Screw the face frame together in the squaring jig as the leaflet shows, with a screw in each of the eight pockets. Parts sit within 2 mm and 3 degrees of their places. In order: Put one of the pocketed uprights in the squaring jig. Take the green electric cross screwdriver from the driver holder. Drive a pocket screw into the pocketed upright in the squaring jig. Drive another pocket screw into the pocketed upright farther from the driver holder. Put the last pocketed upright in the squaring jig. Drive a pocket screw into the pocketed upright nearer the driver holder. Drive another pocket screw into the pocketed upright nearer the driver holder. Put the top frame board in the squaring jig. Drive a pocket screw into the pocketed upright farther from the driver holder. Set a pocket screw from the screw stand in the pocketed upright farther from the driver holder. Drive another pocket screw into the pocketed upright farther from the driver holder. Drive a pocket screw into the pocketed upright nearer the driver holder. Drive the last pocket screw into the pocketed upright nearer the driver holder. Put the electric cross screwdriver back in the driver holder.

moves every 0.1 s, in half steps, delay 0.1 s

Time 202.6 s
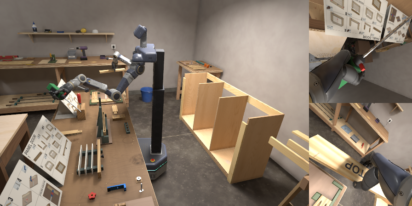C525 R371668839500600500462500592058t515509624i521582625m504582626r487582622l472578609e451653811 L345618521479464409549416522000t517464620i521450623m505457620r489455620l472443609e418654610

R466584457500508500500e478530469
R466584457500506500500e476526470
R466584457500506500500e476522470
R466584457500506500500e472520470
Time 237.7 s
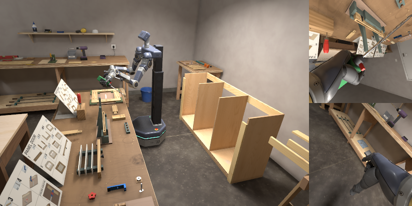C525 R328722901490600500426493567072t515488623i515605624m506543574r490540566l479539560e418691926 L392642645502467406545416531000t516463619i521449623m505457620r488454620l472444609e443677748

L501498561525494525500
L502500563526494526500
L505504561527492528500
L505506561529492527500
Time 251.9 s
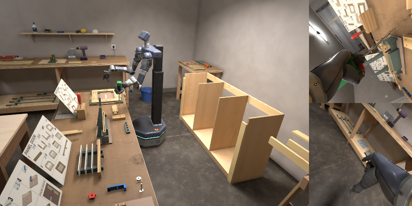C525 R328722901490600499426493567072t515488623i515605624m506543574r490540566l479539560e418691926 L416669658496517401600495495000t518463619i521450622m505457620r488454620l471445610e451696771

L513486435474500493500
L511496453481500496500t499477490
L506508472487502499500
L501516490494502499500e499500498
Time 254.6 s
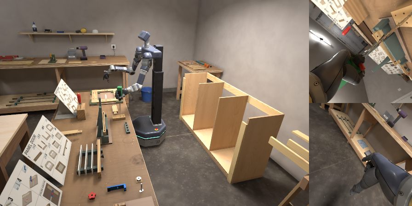C525 R328722901490600500426493567072t515488623i515605624m506543574r490540566l479539560e418691926 L419675642495498400599490496000t517463619i521450622m505457620r488454620l471444610e454694764

L496502498
L498502497
L500502500
L501502502
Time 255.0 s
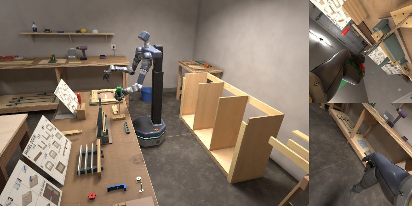C525 R328722901490600500426493567072t515488623i515605624m506543574r490540566l479539560e418691926 L418676641495498400599489496000t517463619i521450622m505457620r488454620l471444610e454694763

L501504502
hold
hold
L501502502
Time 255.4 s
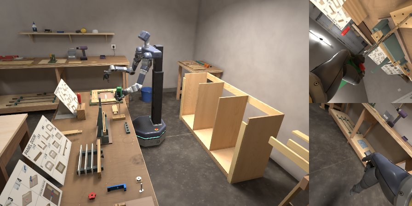C525 R328722902490600499426493567072t515488623i515605624m506543574r490540566l479539560e418691926 L418676641495498400599489496000t516463619i521450622m505457620r488454620l471444610e454694763

L501500502
L501494502
L501488502
L501480502
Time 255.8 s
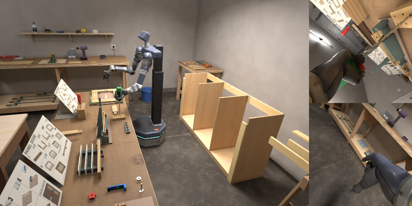C525 R328722901490600500426493567072t515488623i515605624m506543574r490540566l479539560e418691926 L418676641495499400599489496000t517463619i521450622m505457620r488454620l471444610e454694763

L503472501
L504464502
L504460502
L501460502
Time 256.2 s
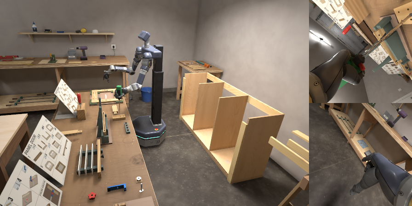C525 R328722901490600500426493567072t515488623i515605624m506543574r490540566l479539560e418691926 L418672641495498400599489496000t517463619i521450622m505457620r488454620l471444610e453693762

L501462502
L502470503
L502480503
hold
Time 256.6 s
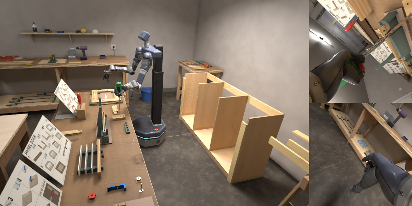C525 R328722901490600500426493567072t515488623i515605624m506543574r490540566l479539560e418691926 L418665641495498400599489496000t517463619i521450622m505457620r488454620l471444610e451691760

L503494501
hold
hold
L497498514504500500500
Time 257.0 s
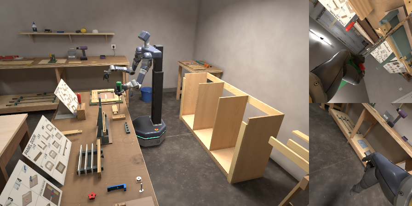C525 R328722901490600500426493567072t515488623i515605624m506543574r490540566l479539560e418691926 L418664641495498400599489496000t517463619i521450622m505457620r488454620l471444610e451691759

L493500526510498501500
L486506545517494501500
L480510562524492501500e478508540
L478514573529492501500e476508544
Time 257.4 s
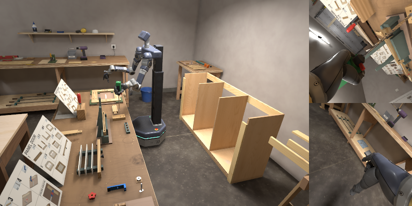C525 R328722901490600500426493567072t515488623i515605624m506543574r490540566l479539560e418691926 L416665646497505400599490497000t517463619i521450622m505457620r488454620l471444610e450692762

L477516576532492501500e480508543
L478522578532490501500e484508543
L479522579532490501500e486508542
L480526581532490501500e490508540
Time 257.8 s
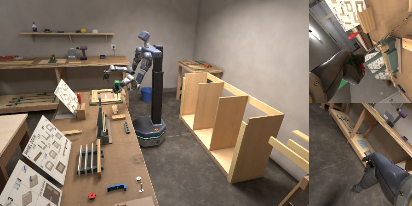C525 R328722901490600500426493567072t515488623i515605624m506543574r490540566l479539560e418691926 L411670662503526404600491501000t517463619i521450622m505457620r488454620l471444610e446694772

L478528582532490501500e491508539
L479532584532490501500e496508538
L481534585532490501500e500508538
L481536590533492500500e502508537
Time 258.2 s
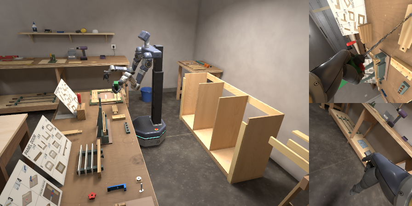C525 R328722901490600500426493567072t515488623i515605624m506543574r490540566l479539560e418691926 L407677680510547412599492507000t517463619i521450622m505457620r488454620l471444610e445696781

L482536592531492500500e505508535
L482540592531490500500e510510534
L481542594532490501500e513508532
L481542594532492501500e516508530
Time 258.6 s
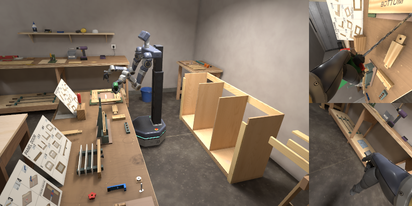C525 R328722902490600500426493567072t515488623i515605624m506543574r490540566l479539560e418691926 L402687700515565426599491512000t517463619i521450622m505457620r488454620l471444610e448699789

L483540593531492500500t498477491l500504499e518510529
L484540595529492501500e521508527
L486542594529492501500e525508525
L486542594529492501500e526508519
